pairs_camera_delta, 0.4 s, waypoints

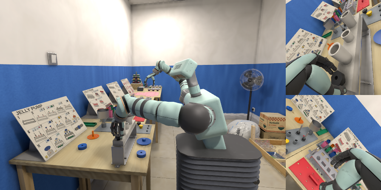R 63 -90 1355, 2 98 18, -100 1 7, 47, tips 13 10 105, 17 70 106, 3 69 105. L -121 197 739, 1 98 19, 64 14 -76, 40, tips 13 -13 104, 18 -65 105, 4 -65 105. Base. Camera 467, -2 -98 -18

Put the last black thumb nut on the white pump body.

R: position x=-14 y=+16 z=-22 rotation rx=+0.0 ry=-0.5 rz=-0.1 grip=-4 thumb thumb_x=+0 thumb_y=+3 thumb_z=+0 index index_x=+0 index_y=-2 index_z=+0 middle middle_x=+0 middle_y=-1 middle_z=+0 | L: position x=+1 y=-30 z=-8 rotation rx=-0.4 ry=-1.0 rz=-0.3 grip=-1 thumb thumb_x=+1 thumb_y=-1 thumb_z=+0 index index_x=+0 index_y=-1 index_z=+0 middle middle_x=+0 middle_y=+0 middle_z=+0 | base forward=+0 left=+0 turn_left=+0.0
